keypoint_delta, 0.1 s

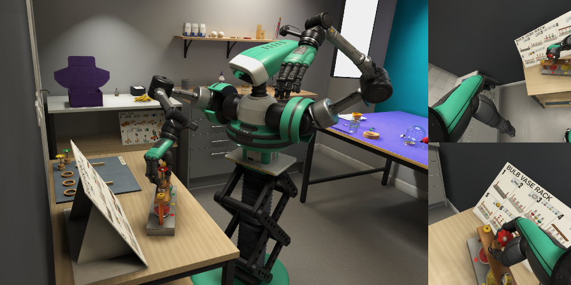R -146 492 1034, 14 98 -14, -69 0 -73, 18, tips 14 29 124, 23 62 125, 6 63 125, -10 43 56, -22 41 51. L 229 171 1004, 0 100 0, 64 0 77, 96, tips 15 12 123, 21 -106 124, 4 -106 125, -13 -107 122, -28 -104 102. Base. Camera 656, 2 32 95, 100 -5 0

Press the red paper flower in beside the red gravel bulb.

R500500500490501490511501512t502520493i499489497m500491496r500500500l501499501 L500500500 B500500500
